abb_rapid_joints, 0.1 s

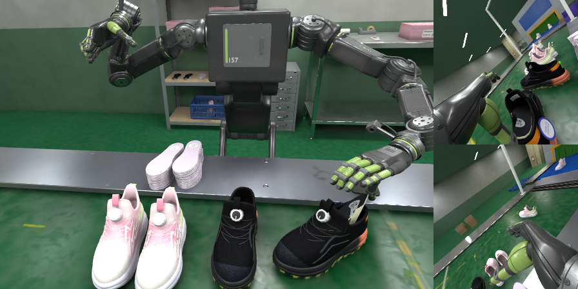R joints -2 61 47 144 -119 83 -72, 395 -345 395, 72 56 -41, 60 -80 -5, 96, tips 15 -12 123, 21 106 124, 4 106 125, -13 107 122, -28 104 102. L joints 56 53 -65 69 144 -40 -83, 606 253 113, 34 -44 -83, -49 67 -56, 96, tips 14 37 106, 21 -130 107, 4 -130 108, -13 -131 104, -31 -125 83. Torso joints 398. Camera 1147 39 513, -88 -13 -46, -13 99 -3
T_ROB_R: MoveAbsJ [-1.7,61.3,46.7,143.8,-118.6,83.2,-71.5], vmax, fine, tool0;
T_ROB_R: g_MoveTo 96.0;
T_ROB_R: Set_thumb [14.9,-12.0,123.1];
T_ROB_R: Set_index [21.1,105.6,124.2];
T_ROB_R: Set_middle [3.9,106.3,125.3];
T_ROB_R: Set_ring [-12.5,106.7,121.6];
T_ROB_R: Set_little [-28.2,104.3,102.2];
T_ROB_L: MoveAbsJ [55.8,53.1,-64.5,68.9,144.0,-39.8,-82.7], vmax, fine, tool0;
T_ROB_L: g_MoveTo 96.0;
T_ROB_L: Set_thumb [13.9,36.5,106.0];
T_ROB_L: Set_index [21.3,-129.7,107.3];
T_ROB_L: Set_middle [3.9,-130.4,108.3];
T_ROB_L: Set_ring [-12.7,-131.1,104.5];
T_ROB_L: Set_little [-31.0,-125.3,83.0];
Set_torso [397.6];

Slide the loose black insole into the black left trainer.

T_ROB_L: MoveAbsJ [48.9,51.4,-54.3,68.1,144.3,-42.0,-86.4], vmax, fine, tool0;
T_ROB_L: Set_thumb [15.9,35.5,106.0];
T_ROB_L: Set_index [21.2,-129.6,107.4];
T_ROB_L: Set_middle [3.9,-130.5,108.2];
T_ROB_L: Set_ring [-12.7,-131.2,104.4];
T_ROB_L: Set_little [-30.9,-125.5,83.1];
